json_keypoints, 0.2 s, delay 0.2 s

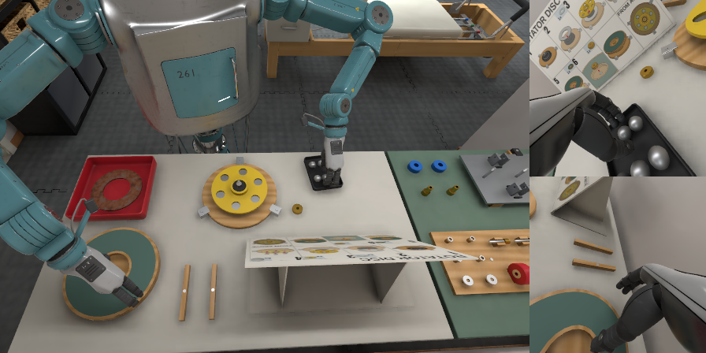R 536 -335 88, -9 -5 -99, 87 49 -10, 89, tips 15 -5 124, 21 99 126, 4 99 125. L 431 279 30, 1 0 -100, -97 24 -1, 33, tips 15 -23 124, 24 -71 125, 6 -71 125. Base. Camera 789 -115 736, -50 25 -83, 40 92 3
{"right": {"points": [546.7, -328.8, 207.6, 488.5, -361.2, 93.9, 583.1, -308.3, 82.6], "thumb": [15.1, -5.2, 124.4], "index": [21.1, 99.1, 125.7], "middle": [4.1, 98.7, 125.1]}, "left": {"points": [430.4, 279.5, 149.6, 405.6, 285.8, 29.5, 456.6, 273.2, 29.8], "thumb": [15.2, -23.2, 123.9], "index": [23.7, -70.6, 124.8], "middle": [6.5, -70.9, 124.8]}, "base": [0.0, 0.0, 0.000]}

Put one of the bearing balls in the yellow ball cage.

{"right": {"points": [546.7, -328.8, 207.7, 488.5, -361.3, 94.0, 583.2, -308.4, 82.7], "thumb": [15.2, -5.1, 124.5], "middle": [4.1, 99.1, 125.9]}, "left": {"points": [430.5, 279.6, 146.1, 406.0, 285.8, 25.9, 456.3, 273.4, 26.2], "thumb": [15.4, -22.4, 124.1], "index": [23.7, -69.8, 125.1], "middle": [6.5, -70.8, 124.9]}, "base": [0.0, 0.1, 0.000]}
